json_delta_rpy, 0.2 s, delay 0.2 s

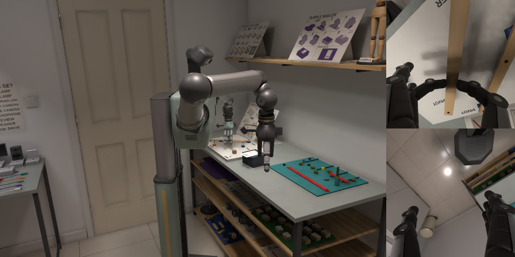R 378 -347 351, 0 -1 -100, 0 100 -1, 126, tips 0 -75 145, 23 74 147, 0 74 147, -23 74 147. L 152 751 71, 7 -9 -99, 11 99 -8, 15, tips 0 19 129, 23 -78 145, 0 -14 131, -23 -78 145. Base. Camera 338 -1481 800, -20 94 -27, 98 19 -5

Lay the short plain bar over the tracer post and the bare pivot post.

{"right": {"position": {"x": -0.3, "y": -0.3, "z": 0.0}}, "left": {"position": {"x": -0.7, "y": 0.3, "z": -1.3}, "rotation": {"roll": 0.3, "pitch": 0.0, "yaw": 0.2}, "grip": 0.00}}
